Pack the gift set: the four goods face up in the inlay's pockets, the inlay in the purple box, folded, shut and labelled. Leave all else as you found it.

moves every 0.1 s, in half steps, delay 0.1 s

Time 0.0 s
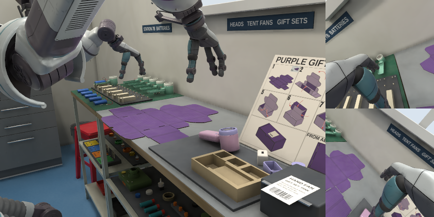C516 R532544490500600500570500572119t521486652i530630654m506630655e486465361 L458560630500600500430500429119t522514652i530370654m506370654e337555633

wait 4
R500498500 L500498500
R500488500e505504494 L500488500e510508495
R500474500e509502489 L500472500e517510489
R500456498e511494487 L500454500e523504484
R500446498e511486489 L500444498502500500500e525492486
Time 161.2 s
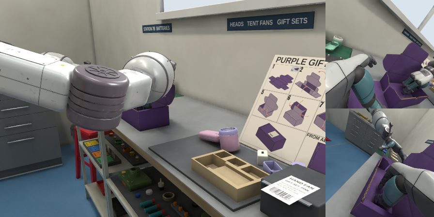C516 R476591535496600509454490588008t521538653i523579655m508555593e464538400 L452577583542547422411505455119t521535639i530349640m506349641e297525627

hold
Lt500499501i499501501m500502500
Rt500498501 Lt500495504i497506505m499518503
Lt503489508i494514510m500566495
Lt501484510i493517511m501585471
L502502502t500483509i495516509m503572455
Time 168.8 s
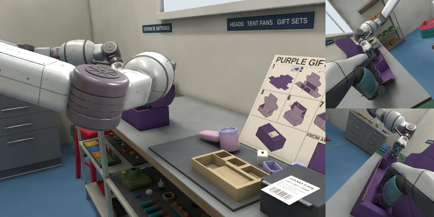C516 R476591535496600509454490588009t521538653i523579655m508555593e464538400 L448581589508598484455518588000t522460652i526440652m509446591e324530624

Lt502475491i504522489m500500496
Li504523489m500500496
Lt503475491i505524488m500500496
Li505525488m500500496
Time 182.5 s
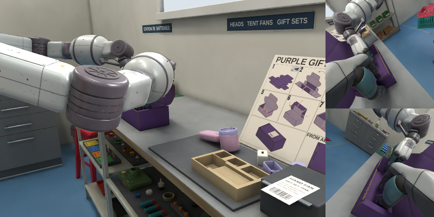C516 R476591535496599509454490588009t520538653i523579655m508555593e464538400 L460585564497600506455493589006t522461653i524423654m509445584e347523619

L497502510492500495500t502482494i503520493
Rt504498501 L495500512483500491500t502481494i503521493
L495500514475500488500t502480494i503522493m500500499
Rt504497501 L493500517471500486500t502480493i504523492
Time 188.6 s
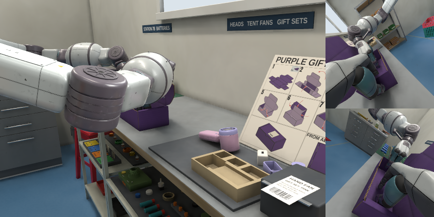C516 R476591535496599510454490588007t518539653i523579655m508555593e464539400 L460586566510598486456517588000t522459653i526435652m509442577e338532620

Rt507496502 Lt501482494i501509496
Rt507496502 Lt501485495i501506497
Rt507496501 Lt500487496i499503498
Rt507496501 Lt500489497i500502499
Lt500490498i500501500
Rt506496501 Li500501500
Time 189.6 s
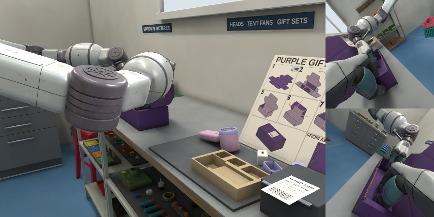C516 R476591534496599510454490588009t524538653i523579655m508555593e464539400 L460586565510598485456518588003t522461653i525433653m509442577e338532620

Rt501496501 Lt500498500m500500501
Lt500500499
Rt499497501 Lt500500499
Lt500500499i500499500
Rt498497501 Li499498500
Lt500499500i499497501m500500503
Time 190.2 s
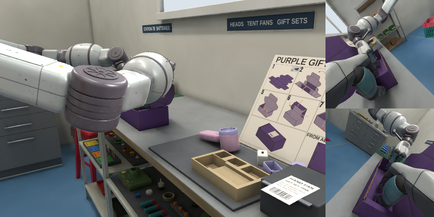C516 R475591534496599509454490588009t524538654i523579655m508555593e464539400 L460586565510598485456518588007t522464653i525432652m509442576e338533620

Rt497497500
Lt500498500m500501504
Rt496497500
Lm500501505
Lt500497500
Rt496497500 L500530506t501501500i500497500m500501506e500502500
Rt495498500 L500518506498500504500t500505500i499490501m499503510
L500506504t500510500i498485501m499502516
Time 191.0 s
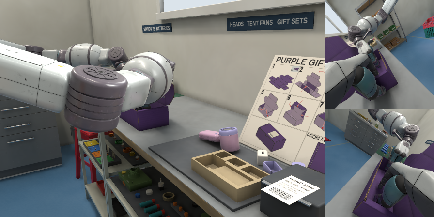C516 R475591534496599509455490588010t523537653i523579655m508555593e464539400 L460586565510598484456519588008t522464653i524428653m509443577e337531620

L500496504498500504500i498486501m499501519
R504494502 L502474502t500504500m499499514
R504452500t494499500 L502444500496500502500m499498514
R502412498t498500500e511460493 L493420509496500500500m500497511e489468511
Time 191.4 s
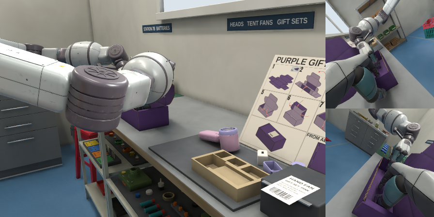C516 R476590535495599509455490589011t519536653i523579655m508555593e464538400 L460582566509598484455518588024t522473653i522412655m508445595e337529621

R500390494t502502500e513448493 L472414524496500498500m500500501e471462516
R502402478t503502500e510454481 L464434529m501502496
R512424449e502466456 L478468520
R517456442e498476452 Li500499500m500502496
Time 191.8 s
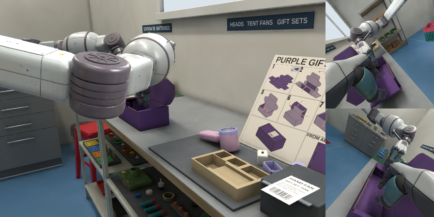C516 R476570532496599510454489588009t520537653i523579655m508555593e466529395 L455566570510598482455521587023t522472653i522412655m508445598e332524624

R515480463e495490468
Lm500500498
Lm500499498
Lt499500500
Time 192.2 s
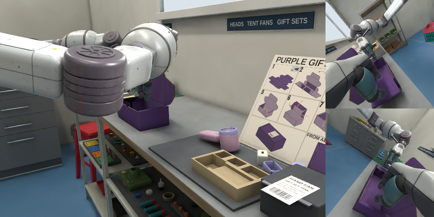C516 R478566525495599510455489588009t521537653i523579655m508555593e466527391 L456567570510598482456521587023t522472653i523412655m508447595e332524624

Rt501500500
hold
R502502498 L502500498
R502502498 L500500498
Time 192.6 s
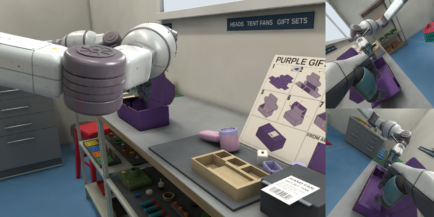C516 R478566525495599510455489588009t521537653i523579655m508555593e466527391 L456567570510598482456521587024t521472653i523412655m509446593e332524624

R500502498
hold
hold
hold
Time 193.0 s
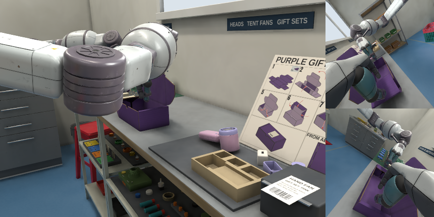C516 R478566525495599510454489588009t521538653i523579655m508555593e466527391 L455567570510598482456521587024t521473653i523412655m509446593e332524624

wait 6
L498500500
hold
hold
hold
R491528531 L497504512488500495500t500503500i499497500
R481556558 L492510525475500488500t500506500i499494500
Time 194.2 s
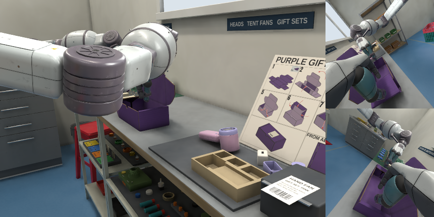C516 R478566525495599510454489588009t521538653i523579655m508555593e466527391 L455567570510598482456521587024t521472653i523412655m509446593e332524624

R479576556 L487516533469498485500i499495500
R491572531e496528524 L489518533468500483500
R499572506500500500500e492528505 L492522523468500483500
R500566498e492526503 L495530510468500483500
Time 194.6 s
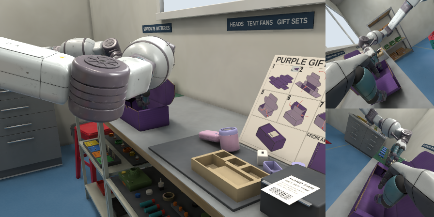C516 R475581534495599509454490588009t521537653i523579655m508555593e465534399 L454569576520590462459543580032t521478653i522406655m509446593e324534623

R500556498e492524501 L496540504468500483500
R500540502 L499544506471498484500
R500530502 L498532504479498490500
R500524500
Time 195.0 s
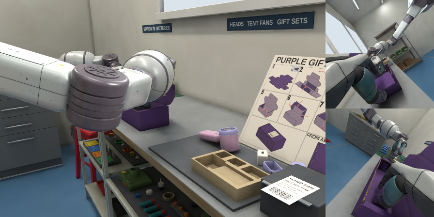C516 R475590534495599509454489588009t521537653i523579655m508555593e464538399 L453575576528579446463561571032t521478653i522406655m509446593e321543620

R500516498
hold
R500516500
hold
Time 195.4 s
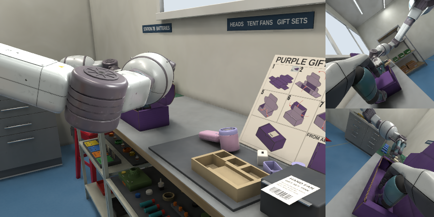C516 R475591534495599509454490588008t521539653i523579655m508555593e464539399 L453576576530577443464564568032t521478653i522406655m509446593e321546619

L502502502
Rt500498501
hold
L504502502
hold
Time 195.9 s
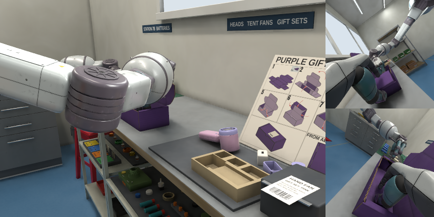C516 R475591534496600509454490588008t521539653i523579655m508555593e464538399 L453576576530577443464564568032t521478653i522406655m509446593e321546619

Rt500497501
L502502500
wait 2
L513496483504500502500e510488505
Rt500497501 L521490464510502505500
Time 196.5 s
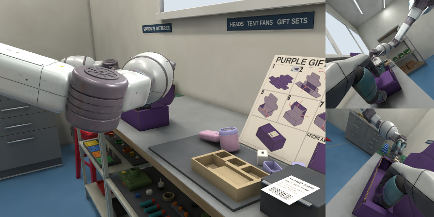C516 R475591534496600509454490588008t521539653i523579655m508555593e464538399 L454576576530577443464564568032t521478653i522406655m509446593e321546619

L530486451519502510500
Rt500497501 L530490451525500514500
L528498453530498518500
L523506458532500517500e543448506
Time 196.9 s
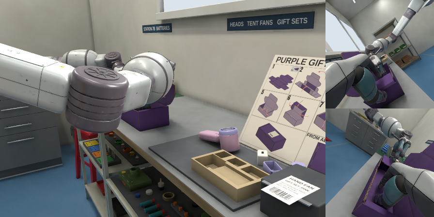C516 R475591534496600509454490588008t521539653i523579655m508555593e464539399 L459575565522587457460549578033t521479653i522406655m509446593e329539620

Rt500496501 L521514466531500515500t501499500
L516520477527500514500
L509518487517500509500
L506508496506500503500
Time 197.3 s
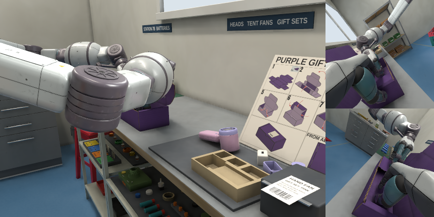C516 R475591534496600509454490588008t521538653i523579655m508555593e464538399 L461578561514595474456530585033t522479653i522406655m509446593e336531620

L502502500t500498500
Rt500496501
hold
L502506500504500502500t500499500i500504500
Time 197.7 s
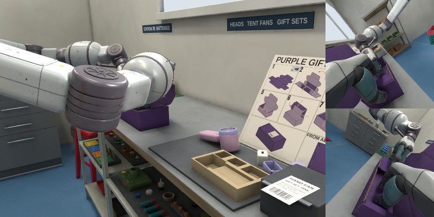C516 R475591534496600509454490588008t521538653i523579655m508555593e464538399 L461578561514596474456529585033t521479653i522406655m509446593e336531620

L504512500510500505500i501507500
L504516498515500509500i501510500
Rt500495501 L504516500517500511500i501511500
L502514502517500511500t500494499i500504499m500500499
